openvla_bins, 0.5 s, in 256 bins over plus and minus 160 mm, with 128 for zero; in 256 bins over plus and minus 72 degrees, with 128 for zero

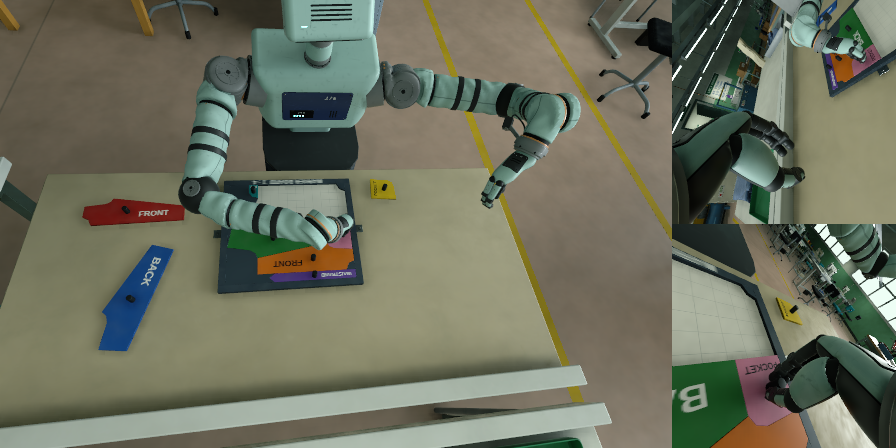R 12 27 946, -5 45 89, 76 -57 33, 7, tips 13 26 104, 20 44 106, 6 45 106. L 355 -58 768, 1 69 72, 74 -49 46, 24, tips 13 -21 104, 20 -58 106, 6 -58 105. Base. Camera 1692, 11 -47 -88

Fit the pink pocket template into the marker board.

128 128 129 128 126 129 48 127 117 130 129 139 131 128 137 130 128 128 128 128 128 128 77 128 128 128 128 128 128 128 128 128 128 128 128
